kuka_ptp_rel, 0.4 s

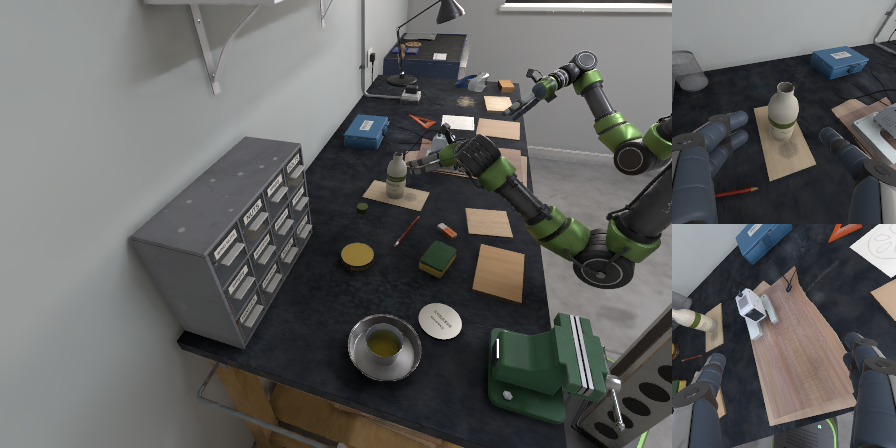R joints 24 13 113 77 -103 88, 579 -237 181, 55 40 -73, 13 -91 -39, 126, tips 0 -75 146, 12 74 147, -12 74 147. L joints 10 2 121 51 -78 67, 623 208 169, 85 -2 -53, -2 -100 0, 79, tips 0 48 145, 12 -47 147, -12 -48 146. Torso joints 665. Camera 137 982 697, 57 -50 -65, -69 -73 -5

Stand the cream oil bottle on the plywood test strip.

END
